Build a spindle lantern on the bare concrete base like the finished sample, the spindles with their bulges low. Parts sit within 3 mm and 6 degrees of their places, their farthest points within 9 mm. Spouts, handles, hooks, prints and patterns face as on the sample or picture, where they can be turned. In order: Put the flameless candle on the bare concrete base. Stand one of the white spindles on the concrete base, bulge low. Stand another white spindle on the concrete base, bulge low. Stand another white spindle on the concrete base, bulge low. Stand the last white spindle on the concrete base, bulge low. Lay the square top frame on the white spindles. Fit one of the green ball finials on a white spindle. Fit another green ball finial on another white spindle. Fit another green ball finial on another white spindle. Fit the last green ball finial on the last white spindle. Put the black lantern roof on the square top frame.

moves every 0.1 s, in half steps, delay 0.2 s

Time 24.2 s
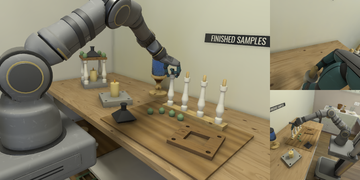C517 R543550473514590540594500467013t513521605i513557605m505537562e483486390

Rt501510497i502490497m500500497
R500496500i501491498
R500488500t500510498i501491498m500500497
R500476500
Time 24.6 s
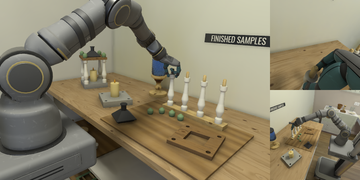C517 R543550473514590540594500467012t513522604i513556605m505537560e483486390

R501462498m500500497
R501454498t501509498
R501456498
R501464498m500500498
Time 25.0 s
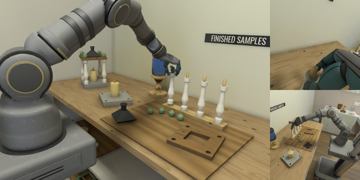C517 R543546473514590540594500467012t512523604i513556605m505537557e482485390

hold
hold
Rm500501498
hold
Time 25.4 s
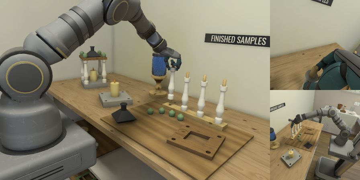C517 R543541473514590540594500467012t512523604i513556605m505537555e482484389

hold
R491494507500498500500
R478492520497494501500
R453488540497486501500
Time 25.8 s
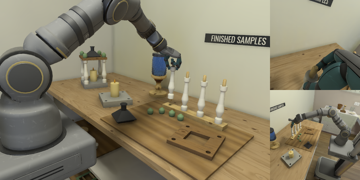C517 R543541473514590540594500467012t512523604i513556605m505538553e481484389

R431488560496480500500
R413490575496474500500
R402494588496470500500
R396496592497470501500
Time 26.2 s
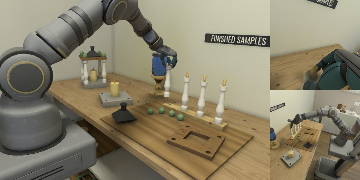C517 R536539479511591540596500474012t512523604i513556605m505538553e479484392

R393496593497468501500
R390496590499470502500
R387496588500470500500
R385498586502472501500
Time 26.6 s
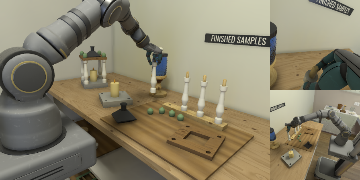C517 R520539493505592539599499490012t513523604i513556605m505538553e475486399

R387500582504472500500
R393502576504474500500
R402504569504476500500
R419506558504482500500
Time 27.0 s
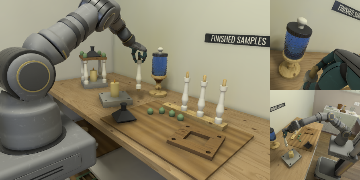C517 R502539506499592540600500505012t513523604i513556605m505538553e470490406

R434508546504484501500
R451510535504488501500
R463510525504490501500
R477508515
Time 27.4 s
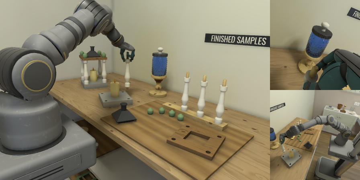C517 R489540515494591541599499515012t513523604i513556605m505538553e465493411

R486506508
R494504504
hold
hold
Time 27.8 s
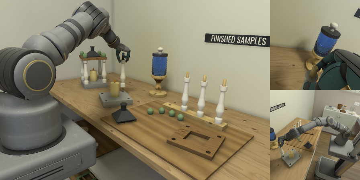C517 R485541517493591542598499518012t513523604i513556605m505538553e464495412

hold
hold
hold
hold
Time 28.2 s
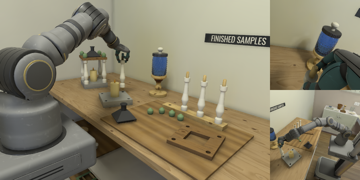C517 R484542518493590542598499518012t513523604i513556605m505538553e464495412

R501496496
hold
hold
hold
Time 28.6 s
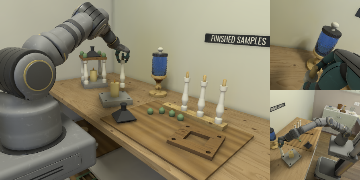C517 R484542518493590542598499518012t513523604i513556605m505538553e464495412

hold
R503506499
R503514499
R503520499
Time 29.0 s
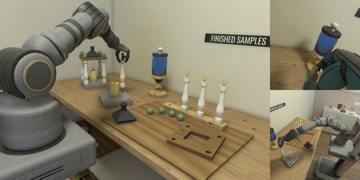C517 R484542518493590542598499518012t513523604i513556605m505538553e464494412

R503522499
R501518496503500499500
R501514496
hold
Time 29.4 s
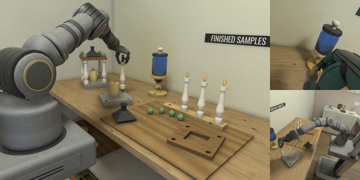C517 R485545518493590542598499518012t513523604i513556605m505538553e465495412

R503502499500500500500
hold
hold
R501500498
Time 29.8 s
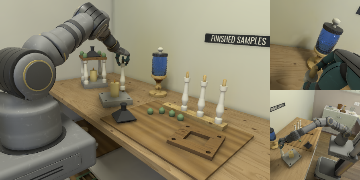C517 R485546518493590543598499518012t513523604i513556605m505538553e465495412

Rt502509498
Rt502507498i501493498
R501498498t500502500i500498500
R501496498t499500500i500501500
R501494498t499499500i500501500
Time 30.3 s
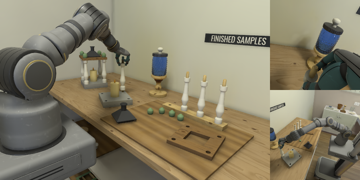C517 R485546517493590543598499518013t513522604i513557605m505538553e465495412

R503490499t500498500i500502500
R503480499
R503472499
R503472499501500503500t500499500m500500501
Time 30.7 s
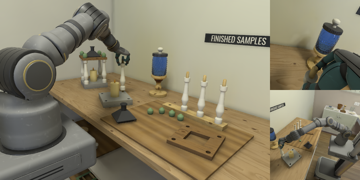C517 R485545517493590542598499518016t513520604i513559605m505538553e465495412

R504476500t500499500m500499504
Ri500501500m500500505
Rt500499500m500500505
R501496498m500500505
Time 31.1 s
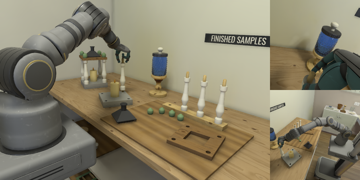C517 R485541518492590543598500518016t513520604i513559605m505537556e465494412

Rm500499504
Rm500499503
hold
Rt500503500i500498500m500500501
R503500497t500505500i500492500
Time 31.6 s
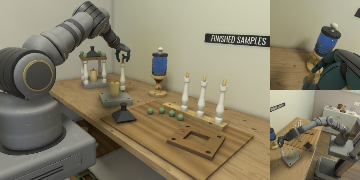C517 R485541518492590543598500518017t513519604i513560605m505536562e465494412

Ri500490500
R503502497t500504500i500495500
R503504497t500504500i500496500
hold
R503504499t500504500
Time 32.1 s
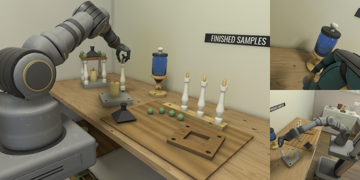C517 R485541517492590543598500518008t513524604i513552605m505537562e465494412

R503506499t500502499i500497499
R501512498t500501500i500499500
R501522498t500502499i501497499
R501530498m500500499
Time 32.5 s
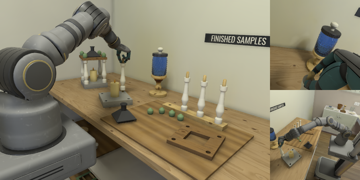C517 R485542517492590543598500518004t513527604i513550605m505537562e465494412

R500538500m500500498
R500540500i499500500
R499534502497498501500m500500498
R500524500
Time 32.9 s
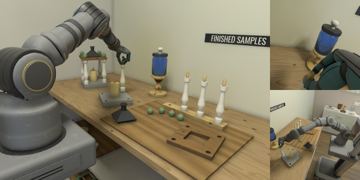C517 R485545517492590543598499518004t513526604i514548604m505537561e465495412

R500514500
R499502502
R499496502
R499494502
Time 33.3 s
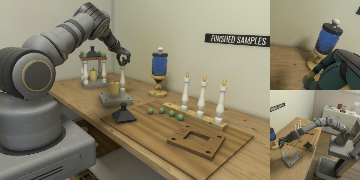C517 R485545517492590543598499519004t513525604i514548604m506537559e465495412

R500492500i500499500
Rt500502500
hold
hold
